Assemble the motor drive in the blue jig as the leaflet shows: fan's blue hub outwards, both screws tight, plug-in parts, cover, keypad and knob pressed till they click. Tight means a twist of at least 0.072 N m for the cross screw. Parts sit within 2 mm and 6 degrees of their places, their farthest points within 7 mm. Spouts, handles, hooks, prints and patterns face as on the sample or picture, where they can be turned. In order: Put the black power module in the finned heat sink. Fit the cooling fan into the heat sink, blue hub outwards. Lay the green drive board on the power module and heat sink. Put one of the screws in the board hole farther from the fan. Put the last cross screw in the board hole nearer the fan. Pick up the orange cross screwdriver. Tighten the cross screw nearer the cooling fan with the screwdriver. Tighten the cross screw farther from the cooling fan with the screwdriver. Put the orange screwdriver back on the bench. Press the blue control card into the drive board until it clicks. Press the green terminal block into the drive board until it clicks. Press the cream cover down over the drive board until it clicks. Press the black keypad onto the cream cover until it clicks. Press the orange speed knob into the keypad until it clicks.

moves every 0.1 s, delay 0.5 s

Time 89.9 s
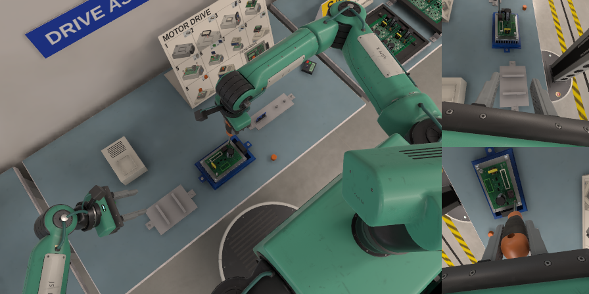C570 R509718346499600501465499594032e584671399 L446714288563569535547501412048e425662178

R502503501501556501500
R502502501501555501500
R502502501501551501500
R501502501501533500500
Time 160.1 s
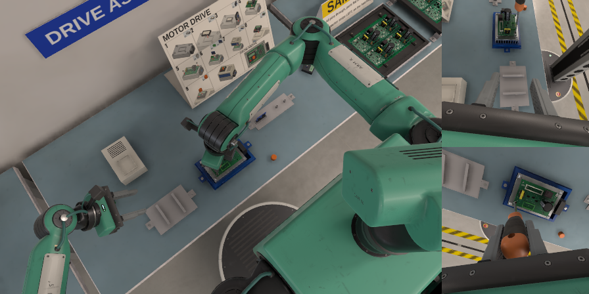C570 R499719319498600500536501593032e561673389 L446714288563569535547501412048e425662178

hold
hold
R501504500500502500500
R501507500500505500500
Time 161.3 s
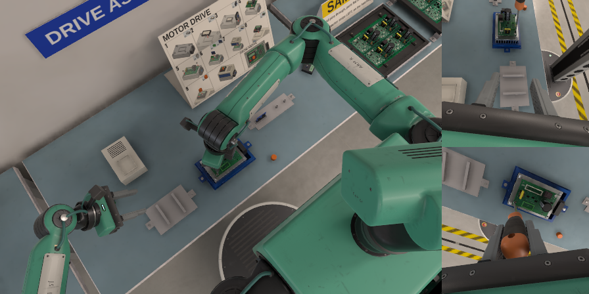C570 R499717319498600500535501594032e561672389 L446714288563569535547501412048e425662178

R502501500500493500500
R501494500500497500500
R501494500
hold
R502498500
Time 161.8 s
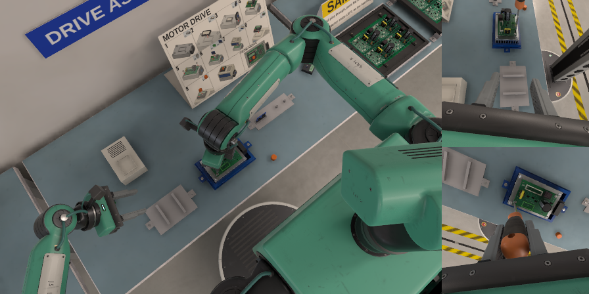C570 R499719319498600500527501596032e561673389 L446714288563569535547501412048e425662178

hold
R502498500
R501491500
R501483500
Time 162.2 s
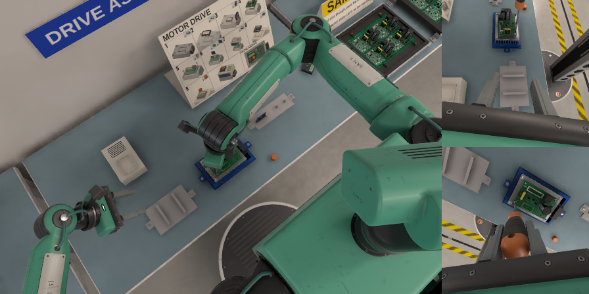C570 R498717319498600500525501597032e561672389 L446714288563569535547501412048e425662178

R502477501501499502500
R504476503502497505500
R505483506502494509500
R507492509502491512500
R507499511502490515500
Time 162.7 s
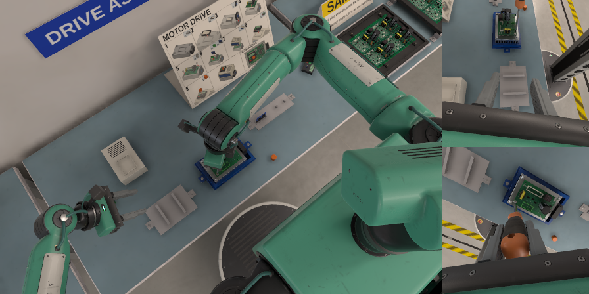C570 R499715319498600499525501597032e560670389 L446714288563569535547501412048e425662178

R507503510502490516500 L503499501
R507505509501490515500 L508500505
R507506509501490515500 L515500510
R507508509500490516500 L525500517
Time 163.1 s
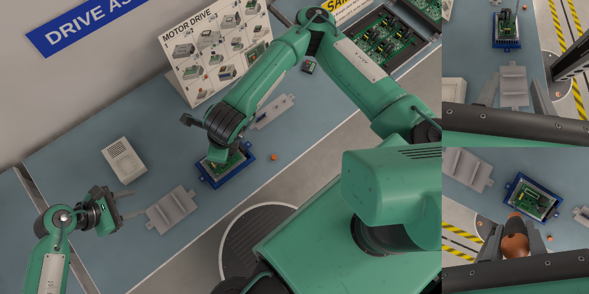C570 R500707321488599502518501598032e565666392 L446714288563569535547501412048e425662178

R508508509499490516500 L534501524e490510522
R508509509499490515500 L540501529e488512530
R508509508498490515500 L542501531e488515535
R508509507498490516500 L542502531e488514538
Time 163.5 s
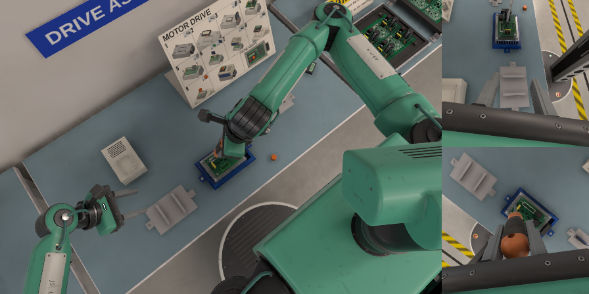C570 R502709326466594500503501600032e580671398 L448714289563569535547502412048e425663180

R508509507497490516500 L542502530e490516541
R509510507496490515500 L542501530e491515543
R509510507496490515500 L542501531
R508510507495490515500 L542502531
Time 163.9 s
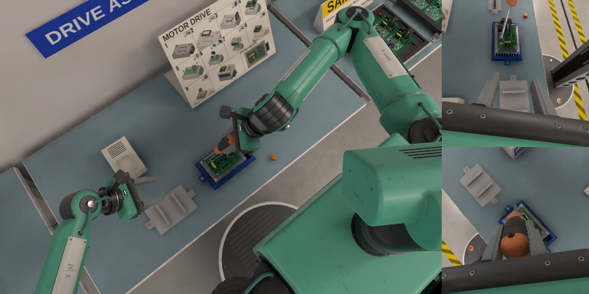C570 R505713330446584493487500599032e601679400 L462715301563569535547501412048e420668191

R508509507495490515500e540497493 L542502530
R509509506494491514500e532490495 L539501529
R508508505494492512500 L535501526
R506506504496494509500 L526501518
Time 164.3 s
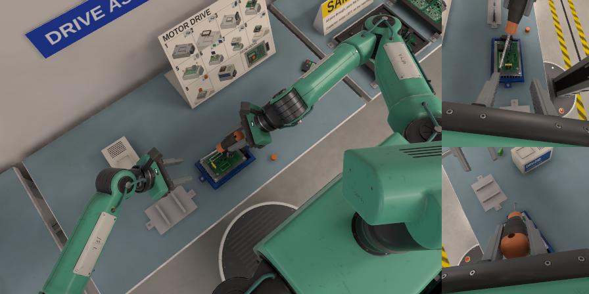C570 R508717333430569480472500596032e624685399 L480716315563569535547501412048e416674210

R504503502498496506500 L517501511
R501501500499498503500 L508499504
L502499500
R500499498
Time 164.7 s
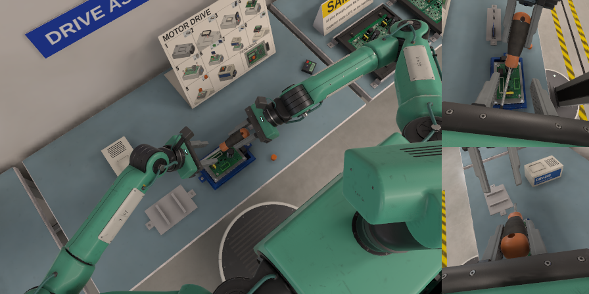C570 R511722336422551464459500591032e638682396 L497717328563569535547501412048e416680231

L500499499
hold
R501499499500500501500
L500499499
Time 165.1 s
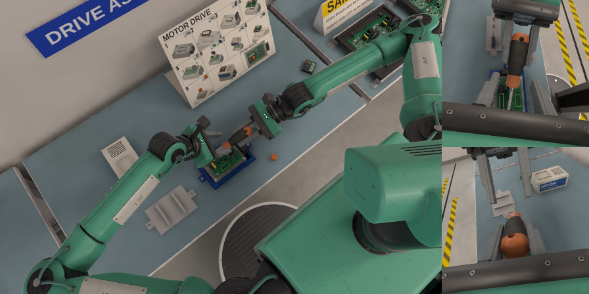C570 R512724338420544459454500589032e639678397 L503718333563569535547501412048e417681237

R500499498 L499499498
hold
hold
L501500499
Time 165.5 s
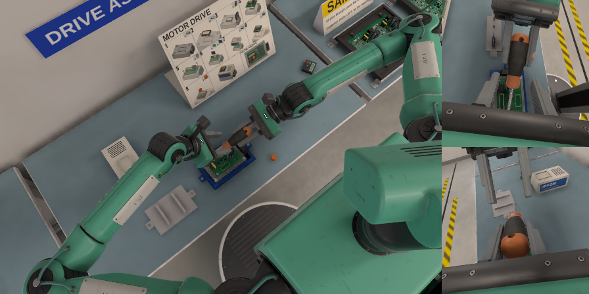C570 R513724338420543459454500589032e640678397 L503718333563569535547501412048e417681237

hold
L502502500
L504506501
L506512502500500501500
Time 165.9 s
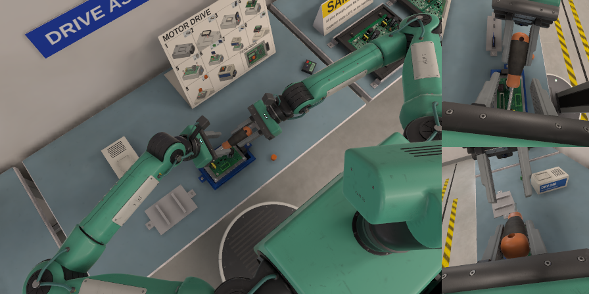C570 R512724338420543459454499589032e639679397 L503718333563569535547502412048e417681236

L508517503
L509517503
L507513502
L504508501
hold
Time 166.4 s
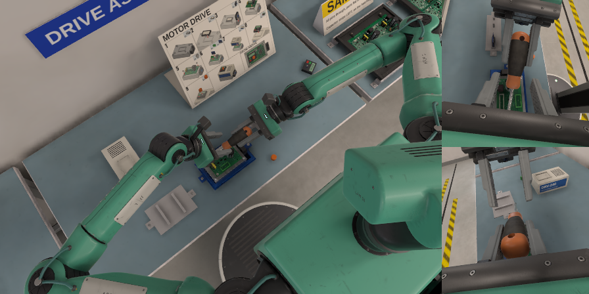C570 R512724338420543459454499589032e639679397 L504721333563569535547502412048e417683238

hold
hold
L501499499500500500464
hold
